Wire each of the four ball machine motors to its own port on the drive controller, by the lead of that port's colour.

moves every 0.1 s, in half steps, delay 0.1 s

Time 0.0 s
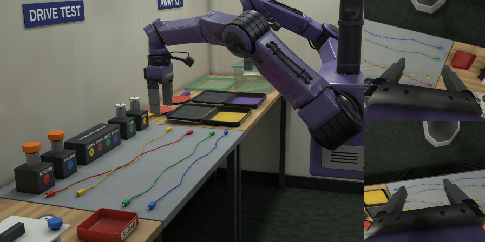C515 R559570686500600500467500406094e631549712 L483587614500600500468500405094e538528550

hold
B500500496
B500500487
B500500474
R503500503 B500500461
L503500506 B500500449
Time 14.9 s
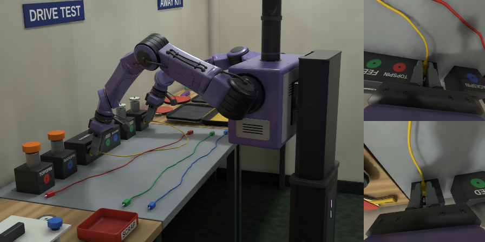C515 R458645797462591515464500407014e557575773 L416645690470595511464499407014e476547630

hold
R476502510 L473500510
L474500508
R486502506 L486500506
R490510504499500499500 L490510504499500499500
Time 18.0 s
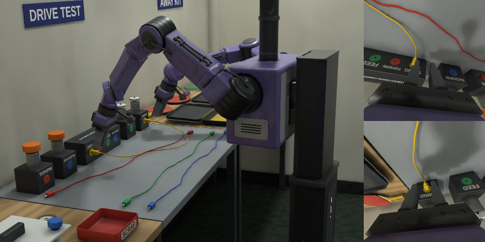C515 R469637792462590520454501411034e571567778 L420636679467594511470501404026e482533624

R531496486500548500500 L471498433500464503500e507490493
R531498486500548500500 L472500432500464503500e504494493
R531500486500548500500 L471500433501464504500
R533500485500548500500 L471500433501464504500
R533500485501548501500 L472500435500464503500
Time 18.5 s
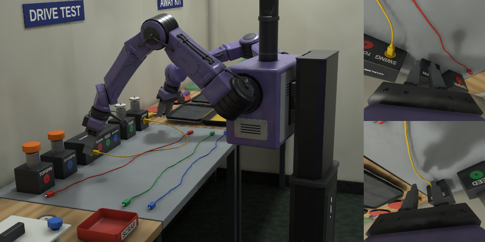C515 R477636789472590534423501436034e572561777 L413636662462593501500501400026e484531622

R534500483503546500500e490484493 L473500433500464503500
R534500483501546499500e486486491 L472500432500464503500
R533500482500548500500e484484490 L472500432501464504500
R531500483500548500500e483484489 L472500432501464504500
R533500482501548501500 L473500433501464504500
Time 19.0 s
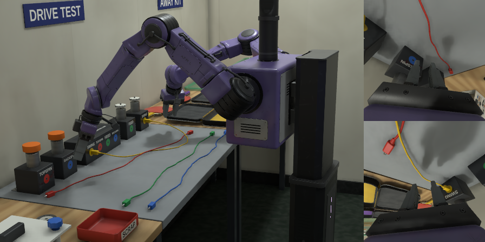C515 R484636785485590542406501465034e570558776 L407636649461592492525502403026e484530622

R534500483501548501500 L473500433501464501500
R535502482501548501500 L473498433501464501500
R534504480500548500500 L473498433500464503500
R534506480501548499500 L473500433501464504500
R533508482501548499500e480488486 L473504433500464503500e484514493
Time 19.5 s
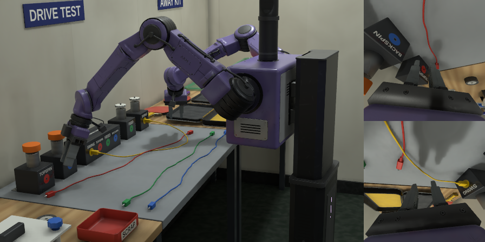C515 R492637781502589546400500505034e565552772 L401636633463591482553505415026e482532622

R533510482500548500500 L475510435500464503500e480518491
R531512480500546500500 L473516436500464503497
R531514480500546500500 L476522439501464504497
R531514480500546500500 L479524442501466504500
R531514480500544500500e478478474 L485520456500472503500
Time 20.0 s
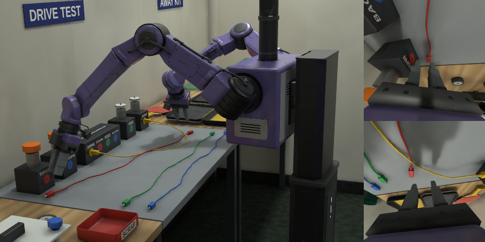C515 R499640777518589542408500540034e561550769 L395640619468591473574507433023e477537620

R528514480500538500500e471460459 L489514469500480503500
R524512485501528499500e472458457 L493510482
R518506490e483468469 L494504489
R513504493500506500500e490480482 L497502494
R507504496e496486487 L500500497
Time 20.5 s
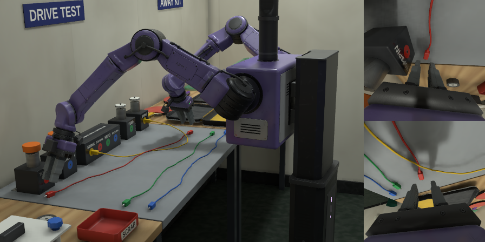C515 R504642774526588539417500556034e556544762 L393642614469590470580508440023e475540620

hold
hold
hold
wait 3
R503500500 L501500501
hold
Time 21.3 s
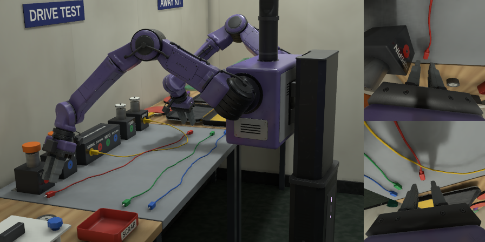C515 R504642773526589538418500557034e556542761 L393642614469590470580508440023e475540620

hold
hold
R501510499 L499512501
R501522499e486502491 L500526503
R504536499e475502483 L500540503499498499500
R501542499e469502477 L500546503
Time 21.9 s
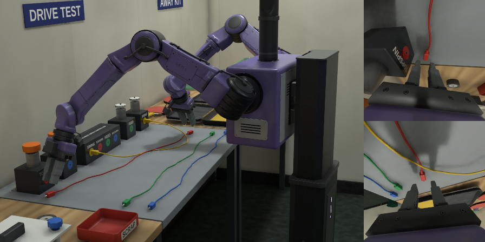C515 R505645773526589538418500557034e554542760 L393645614469590470580508440023e474543621

R501542499e470506479 L500546500
R500532500e476508484 L501538501
R501520499e486506491 L500522500
Re493502496
hold
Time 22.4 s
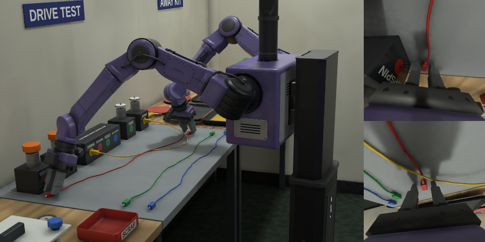C515 R505652773526589538418500557034e549543756 L393653614470590469580507441023e472547623

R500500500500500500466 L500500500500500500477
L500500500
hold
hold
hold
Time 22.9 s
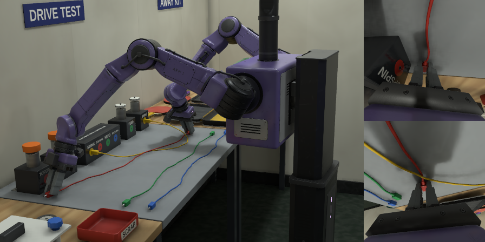C515 R505652773526589538418500557014e549543756 L393653614470590469580507441014e472547623

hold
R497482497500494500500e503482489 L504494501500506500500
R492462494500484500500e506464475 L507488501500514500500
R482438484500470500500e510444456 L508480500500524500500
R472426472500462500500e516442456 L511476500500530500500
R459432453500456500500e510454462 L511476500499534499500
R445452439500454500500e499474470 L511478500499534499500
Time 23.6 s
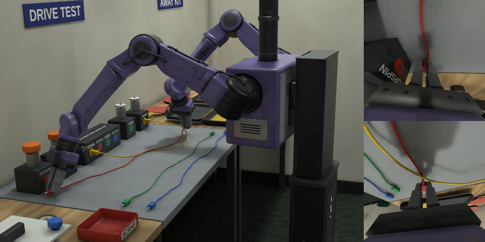C515 R502643771520589542410500544015e551535750 L395650615466590473572507431014e474543621

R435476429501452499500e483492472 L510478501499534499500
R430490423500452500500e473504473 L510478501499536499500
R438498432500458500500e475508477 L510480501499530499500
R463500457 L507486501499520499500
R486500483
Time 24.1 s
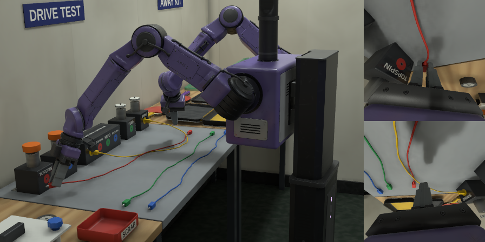C515 R489637756504588546400500509000e548533744 L397645615461590482552505415014e477536614

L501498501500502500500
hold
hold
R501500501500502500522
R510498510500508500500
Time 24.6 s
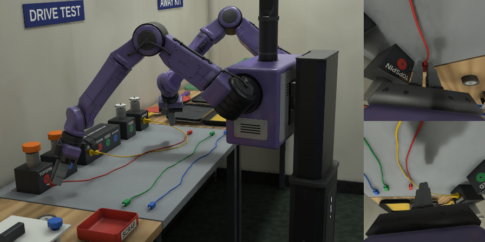C515 R487637753502589546400500505000e547533743 L397644615461590483549505413014e477535613

R521496521500516500500
R541496544500522500500
R558498561500526500500e532490527
R566510572500528500500e534496537
R565522571500528500500e528504537
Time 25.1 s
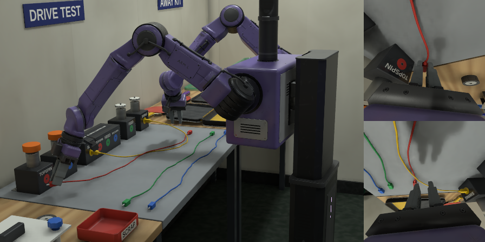C515 R493637760508589546401500517022e550531745 L397645615461590483549505413014e477535613

R552526558500526500500
R539522540500524500500
R523514523500516500500
R511508511
R506504506
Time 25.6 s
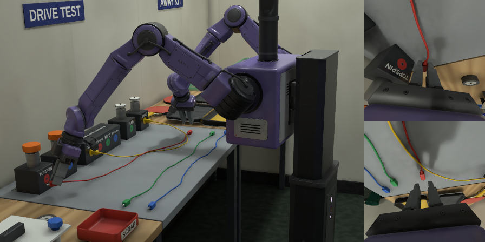C515 R504641772516589543407500536022e554533751 L397644615461590483549505413014e477535613

hold
R501500501
hold
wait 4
R499500499
hold
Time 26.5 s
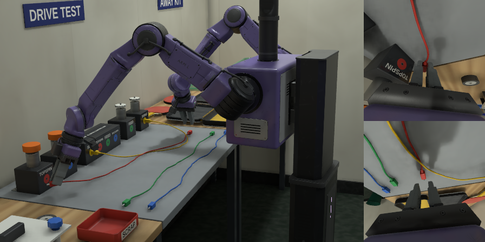C515 R504642772516589543407500536022e554533751 L397644615461590483549505413014e477535613

hold
hold
R501512501500502500500
R503526503
R501544504
R500552503e477532508
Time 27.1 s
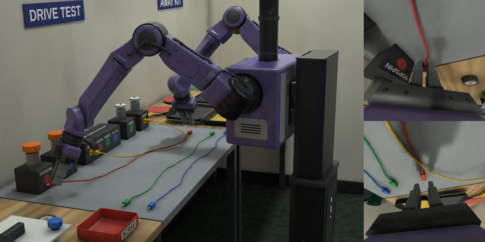C515 R504643772517589543407500537022e553534751 L397644615461590483549505413014e477535613

R501548501
R503540500
R501522501500500500500
R500510500
hold
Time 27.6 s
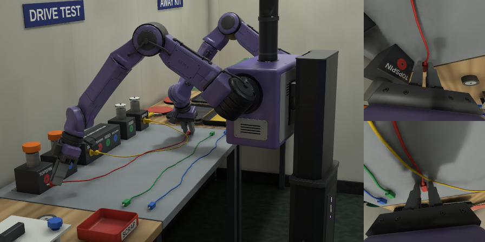C515 R505653773517589543407500537022e548539752 L397644615461590483549505413014e477535613

R500500500500500500478
hold
hold
hold
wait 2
R497484497500492500500 L501500501500506500500
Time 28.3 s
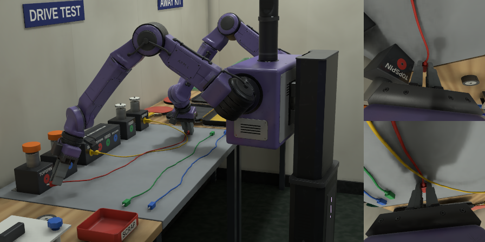C515 R504653773517589543407500537014e548539752 L397644615461590483549505413014e477535613

R492466491500484500500 L503498503500512500500
R480438480500472500500e531464497 L504498504500518500500
R469422466500462500500e535460493 L507498504500522500500
R451430447500456500500e520468486 L507498504497526500500
R437452430500456500500e497482477 L507498504497528500500
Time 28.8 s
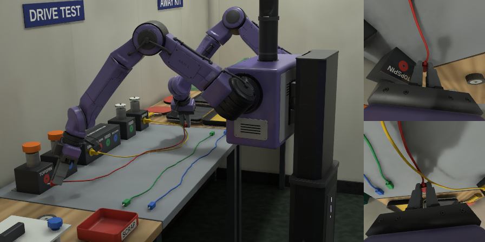C515 R500642769509589545402500519014e553534751 L398644616459590487539504408014e478534611

R427478418500456500500e475498472 L506498506499528499500
R423492410500456500500e465508470 L506500506499526499500
R423498408500454500500e462514470 L506500506500526500500
R423498408500454500500e462516470 L508500506500526500500
R424500409500454500500e463518472 L508498506500528500500
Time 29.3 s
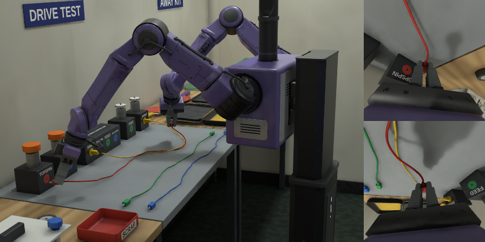C515 R482638748492588546402501481014e547534744 L400644617457590496517503401014e478533604

R424500409499454501500e462522473 L508498506499528501500
R423500408499454501500e462524473 L507498504497528500500
R423500408499456501500e463526472 L508500506499526499500
R423500408500456500500e463530472 L507498507499526499500
R424500406500454500500e463534472 L508500506500526500500
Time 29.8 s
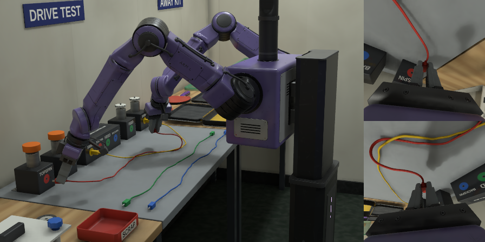C515 R465638728477589540414501449014e538539737 L401644618457590504495502400014e478533596

R424498406499454501500e465536473 L508498506500528500500
R426500408499454501500e466538472 L508498506500528500500
R426500408499456501500e466542469 L508498506497526500500
R426500408500454500500e465548467 L508500506497526500500
R428504416499454501500e469550474 L508498506497526500500
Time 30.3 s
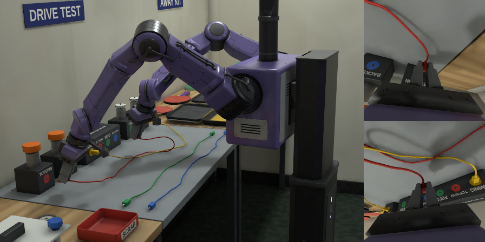C515 R448638707465589529437501422014e530548730 L403644620459590511475500403014e479534587

R434510430499456501500 L507498504500522500500
R444522457499460501500 L507500504500516500500
R455532483500464503500 L504502504
R469532503500476503500 L501504504
R482524507 L500504503
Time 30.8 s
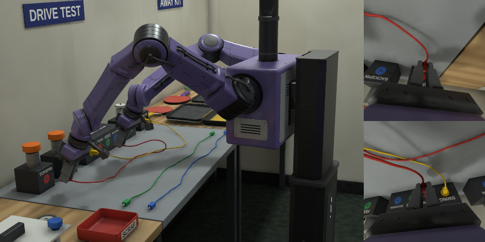C515 R437642697458589518461500408014e526557727 L404644620460590516464500407014e479536581

R491512506500496500500
hold
hold
R500500503 L500500500
hold
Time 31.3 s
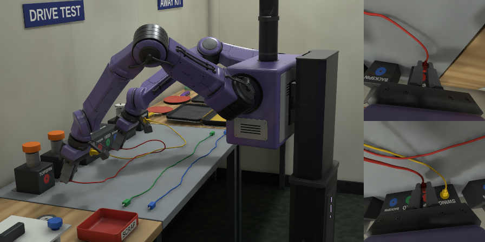C515 R435644698457589517464500407014e525560727 L404644620460590515464500407014e479536581

hold
R500500500
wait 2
R489502506 L489502503
R476506513 L477504506
R465506518 L466504508
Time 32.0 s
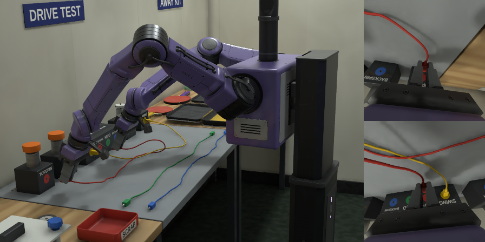C515 R434644699457589517464500407014e524562727 L403645621460590515464500407014e478538581

R460506520 L460504511
R460502517 L462502513
R465500515 L467500513
R466498514 L467498513
R467500515 L466498514
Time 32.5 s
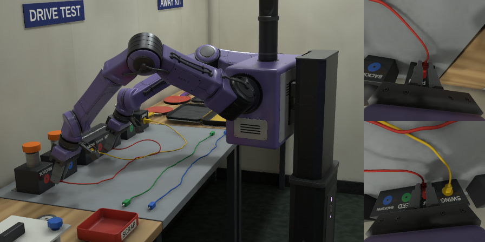C515 R426645702457589517464500407014e522569724 L395645623460591515464500407014e474543582

R466500514 L466500514
R463502514 L465500513
R466502514 L466502511
L473502510
hold
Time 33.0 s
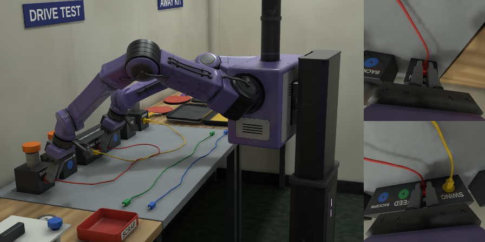C515 R423645704459590517464501407014e521575719 L392645624462591515464500407014e471547584

R473502510500500506500
hold
hold
R486502506e501492516 L487502504
R496502501e506480525 L497502500
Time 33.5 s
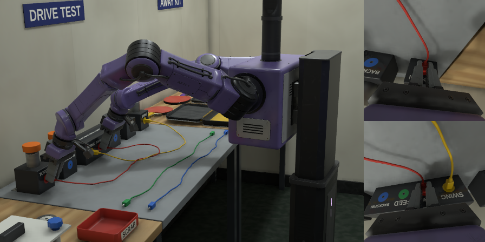C515 R423645704459590517464501407014e521575719 L392645624462591515464500407014e471547584

R500502500 L501502499
R503502500 L503502500
hold
hold
hold
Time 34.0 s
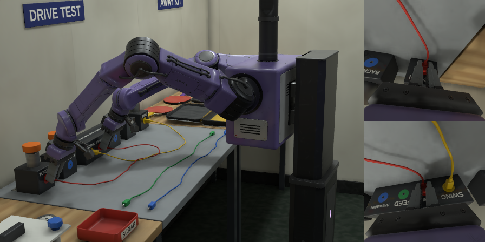C515 R423645704457589517464500407014e522572723 L392645624460590515464500407014e473545583

R501500501500500500520 L503500500500500500520
hold
R503500500
L500498500
R501498499 L501498499
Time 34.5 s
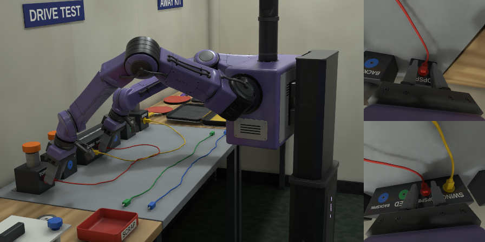C515 R423645704457589517464500407034e522572723 L393645624460590515464500407034e473545583

R510488496 L509488497
R524474493 L520476492
R547454496 L538460485e531464472
R568446503500504500500 L552452479
R585456523499512499500e538420558 L557458478499494499500
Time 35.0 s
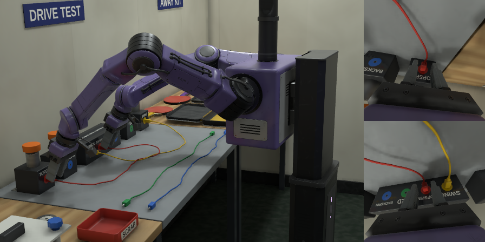C515 R426642703456588517464500407034e523566726 L396642623460590515464500407034e476541581

R592476542497524497500e542430557 L554472478500484497500
R593492557494534497500 L550488476501472496500
R590500563493540496500 L548496475500462494500
R592502564493544496500 L550500473501458493500
R593500566493546496500e542454534 L551500472501456493500
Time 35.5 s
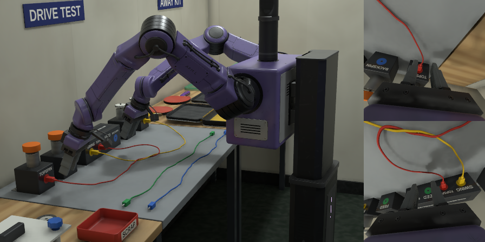C515 R446636711460589522448498415034e532549737 L407636618460591510478501402034e484530582

R593500566493546496500e544458533 L551500472503456494500
R593500563493546496500e545462531 L550500473501456496500
R593502563494546494500e547462527 L550502473501456496500
R593502563494546494500e547464527 L550502473500456494500
R593502563493546496500e548466526 L551500472501456493500
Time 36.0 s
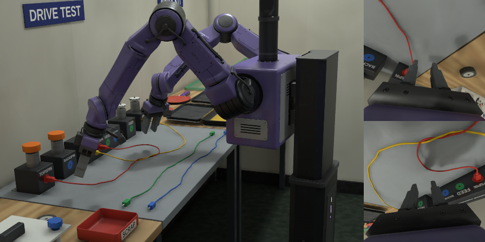C515 R468636727473592529420495440034e545538746 L420636611462593497516503401034e492520597

R593502563494546497500e551468526 L552500473501456493500
R593502563494546497500e552472527 L552500473501456496500
R593500563493546496500e555476527 L552502473501458496500
R593500563493546496500e556478526 L551502475501458496500
R593500563494546494500e559480526 L552502473501456493500
